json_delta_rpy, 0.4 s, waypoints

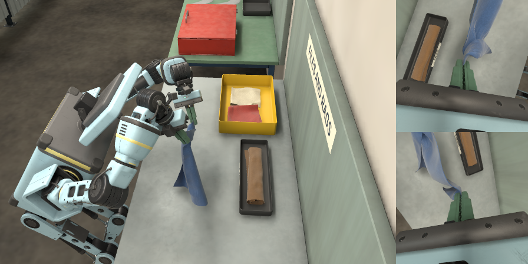R 546 -150 380, 45 14 -88, 89 -8 45, 2. L 550 70 277, 29 -51 -81, -96 -13 -26, 2. Base. Camera 706 -1137 1276, -9 75 -65, 100 9 -3

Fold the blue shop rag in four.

{"right": {"position": {"x": -3.1, "y": -9.3, "z": 10.0}, "rotation": {"roll": -4.3, "pitch": -0.2, "yaw": -0.1}, "grip": 0.00}, "left": {"position": {"x": -2.3, "y": -33.0, "z": -31.4}, "rotation": {"roll": -7.0, "pitch": 3.6, "yaw": -3.0}, "grip": 0.00}}
